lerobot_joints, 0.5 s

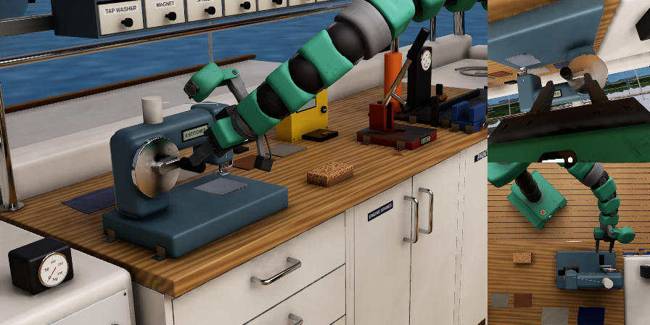R joints -45 17 27 15 79 -18 -76, 788 -24 1086, 57 -57 -59, 71 70 0, 57. Torso joints 442. Camera 783 1324 1471, -4 -96 -29, -100 6 -5
{"j1.pos": -45.0, "j2.pos": 17.0, "j3.pos": 26.7, "j4.pos": 15.4, "j5.pos": 78.7, "j6.pos": -17.6, "j7.pos": -76.3, "grip.pos": 52, "t1.pos": 442.2}

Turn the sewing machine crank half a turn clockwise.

{"j1.pos": -40.7, "j2.pos": 20.4, "j3.pos": 24.9, "j4.pos": 13.1, "j5.pos": 87.6, "j6.pos": -14.7, "j7.pos": -82.2, "grip.pos": 33, "t1.pos": 442.2}
